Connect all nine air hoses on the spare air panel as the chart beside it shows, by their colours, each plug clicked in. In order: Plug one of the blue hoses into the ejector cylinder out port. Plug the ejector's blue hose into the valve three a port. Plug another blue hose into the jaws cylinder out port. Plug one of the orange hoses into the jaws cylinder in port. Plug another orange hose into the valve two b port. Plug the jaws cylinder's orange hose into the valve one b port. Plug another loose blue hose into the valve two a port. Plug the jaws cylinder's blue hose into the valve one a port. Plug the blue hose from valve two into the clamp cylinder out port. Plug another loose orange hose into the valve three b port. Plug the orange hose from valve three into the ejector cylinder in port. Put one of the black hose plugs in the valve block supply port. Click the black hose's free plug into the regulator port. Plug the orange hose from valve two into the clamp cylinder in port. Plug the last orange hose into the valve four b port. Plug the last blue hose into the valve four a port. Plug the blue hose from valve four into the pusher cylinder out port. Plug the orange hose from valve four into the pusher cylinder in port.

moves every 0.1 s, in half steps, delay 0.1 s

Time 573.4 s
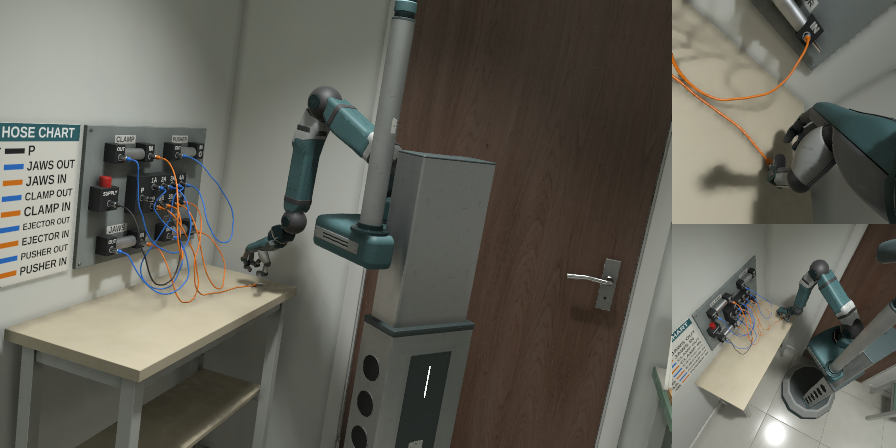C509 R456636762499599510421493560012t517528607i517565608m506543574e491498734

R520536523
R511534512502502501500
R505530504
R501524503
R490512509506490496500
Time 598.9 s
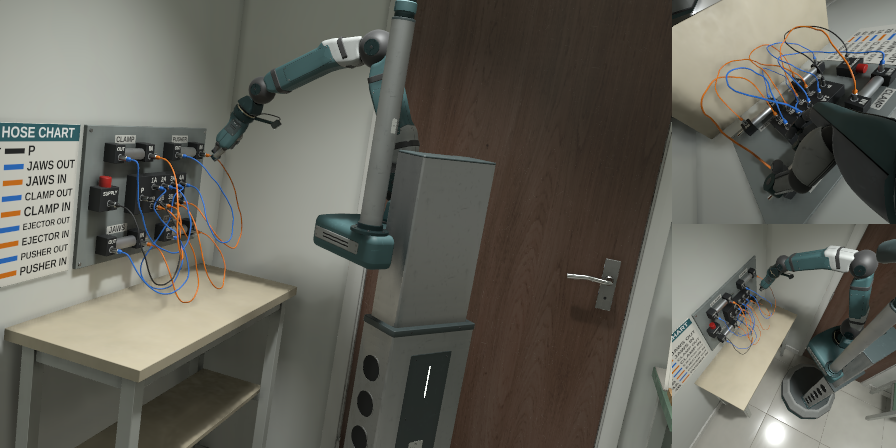C509 R424543749477560576442555439025t517519607i517574608m507543574e523457694

R530494466484526518500
R532494467484526518500
R532494468484524518500
R532494468483524520500
R532496467483524520500
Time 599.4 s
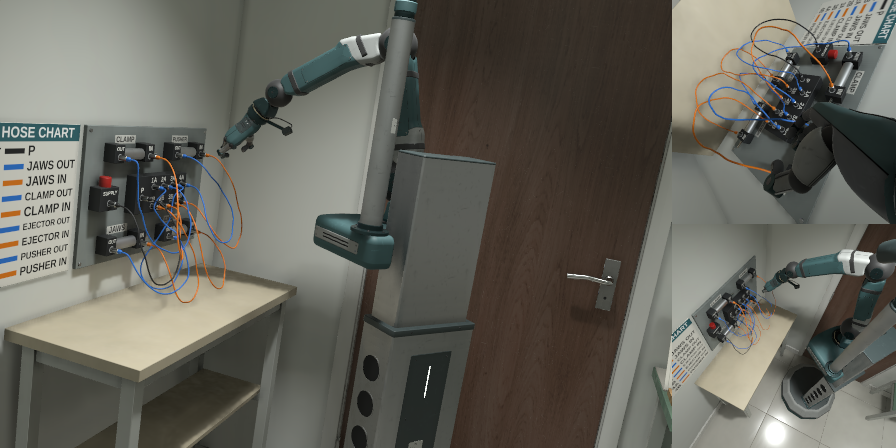C509 R433542740483568571421534449025t517519607i517574608m507543574e535453689

R530496466483522520500
R530494466481522519500
R532494467481522519500
R532496468482520517500
R529498470482520517500
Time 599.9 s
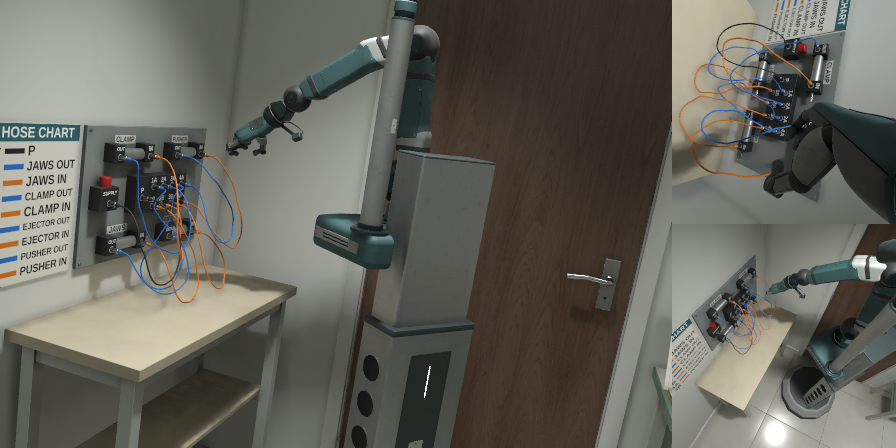C509 R442541731484577562407510463025t517519607i517574608m507543574e548452683

R527498471485516514500
R526498473489508509500
R520498479494504504500
R510498491
hold
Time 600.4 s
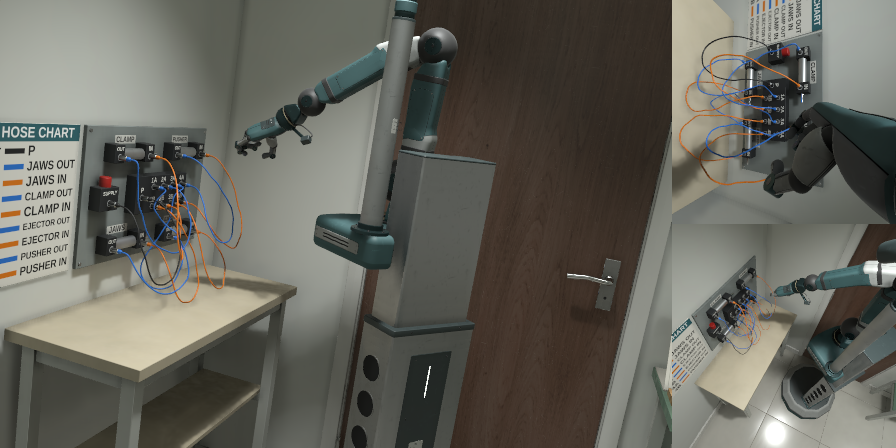C509 R448540725482581556404499470025t517519607i517574608m507543574e555453680

hold
hold
hold
hold
hold
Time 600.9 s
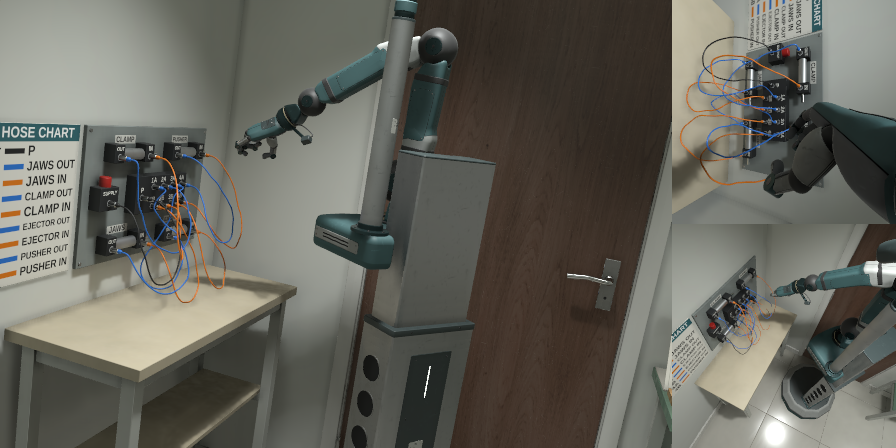C509 R448540725482581556404499470025t517519607i517574608m507543574e556453680

hold
hold
hold
hold
hold
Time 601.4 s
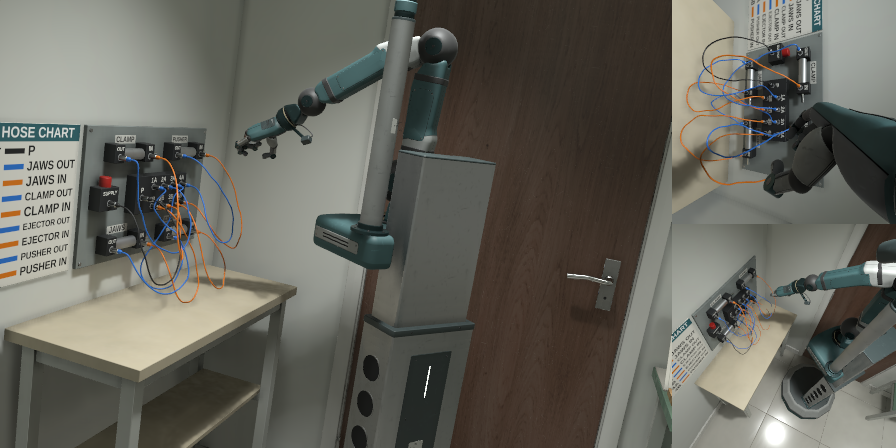C509 R448540725482581556404500470025t517519607i517574608m507543574e556453680

done
